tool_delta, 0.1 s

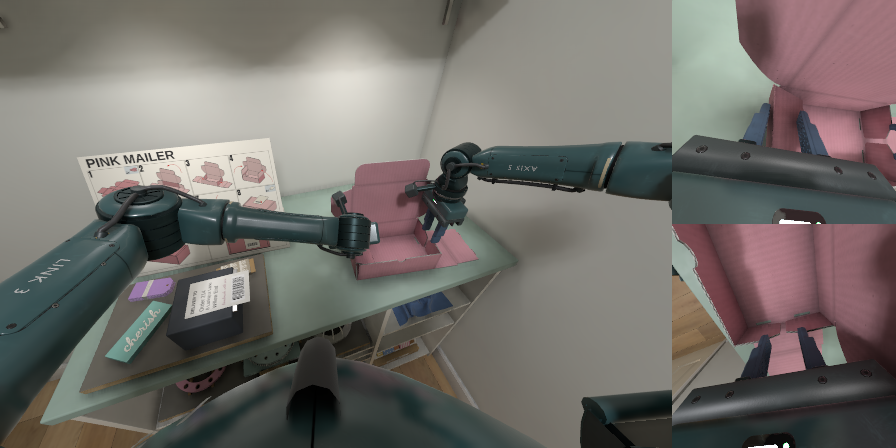R 256 423 428, 0 100 1, -17 -1 98, 38. L 48 432 417, 9 74 67, 99 -15 3, 38. Base. Camera 495, 0 68 74, 100 0 0

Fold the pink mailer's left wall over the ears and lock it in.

R499499511501500500501 L490502511509500500495 B500500500
